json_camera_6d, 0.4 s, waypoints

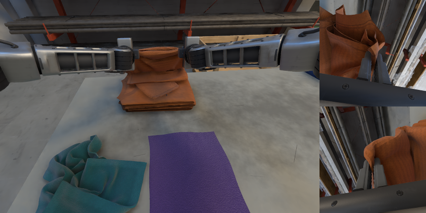R 112 -252 603, -6 -47 88, 2 88 47, 7. L -130 -241 591, -7 -47 88, -3 -88 -47, 8. Base. Head 0 43. Camera 1256, 0 -73 -68
{"right": {"position": [0.112, -0.252, 0.603], "rotation": [0.998, -0.045, 0.045, 0.018, 0.880, 0.474], "gripper": 0.007}, "left": {"position": [-0.130, -0.241, 0.591], "rotation": [-0.997, 0.056, -0.049, -0.026, -0.880, -0.474], "gripper": 0.008}, "base": [0.000, 0.000, 0.000], "head": [-0.001, 0.749]}

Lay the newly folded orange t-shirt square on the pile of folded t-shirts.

{"right": {"position": [0.117, -0.120, 0.592], "rotation": [0.998, -0.046, 0.049, 0.028, 0.948, 0.317], "gripper": 0.005}, "left": {"position": [-0.124, -0.108, 0.579], "rotation": [-0.997, 0.055, -0.055, -0.035, -0.948, -0.316], "gripper": 0.005}, "base": [0.000, 0.000, 0.000], "head": [0.000, 0.751]}
